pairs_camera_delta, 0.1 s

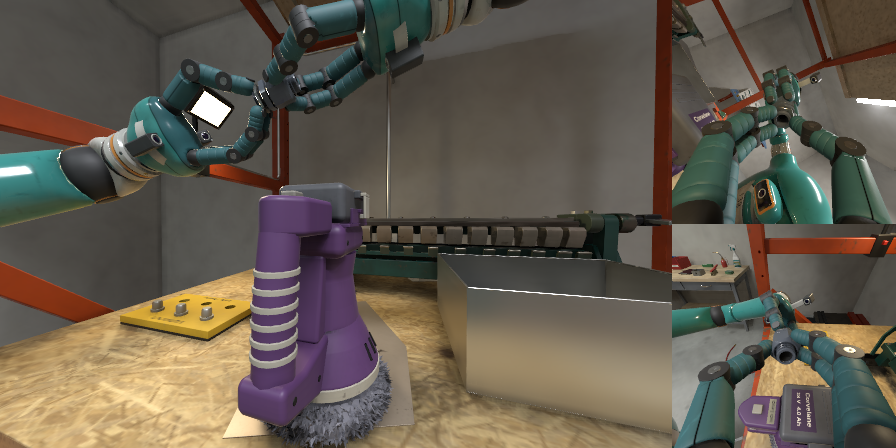R -53 -153 247, -91 35 22, 22 -5 97, 19, tips 0 -19 145, 12 15 146, -12 19 147. L -97 -137 256, 93 -31 -18, -36 -85 -39, 13, tips 0 15 144, 12 -16 146, -12 -15 146. Base. Camera 1104, 0 -100 -1

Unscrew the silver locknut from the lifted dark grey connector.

R: position x=-1 y=+3 z=+0 rotation rx=+26.5 ry=-9.9 rz=-6.1 grip=-15 thumb thumb_x=+0 thumb_y=+26 thumb_z=-12 index index_x=+0 index_y=-16 index_z=-6 middle middle_x=+0 middle_y=-25 middle_z=-11 | L: position x=+2 y=-1 z=+1 rotation rx=-26.5 ry=+9.4 rz=+5.6 grip=-13 thumb thumb_x=+0 thumb_y=-4 thumb_z=-1 index index_x=+0 index_y=+4 index_z=-1 middle middle_x=+0 middle_y=+5 middle_z=-1 | base forward=+0 left=+0 turn_left=+0.0
